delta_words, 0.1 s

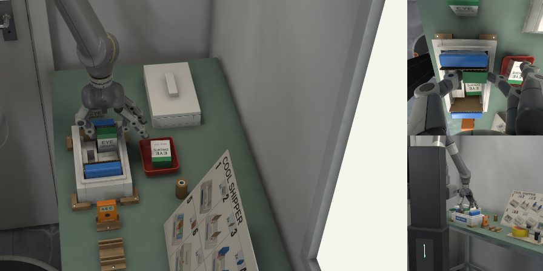R -209 1290 1363, 2 100 0, 99 -2 16, 49, tips 0 -38 175, 30 103 173, 0 34 178, -30 103 173. Base. Camera 1394, 3 69 72, 100 -4 0

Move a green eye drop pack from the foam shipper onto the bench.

R up 21 close 14t500509498i500495502m500489497r500494502 B500500500
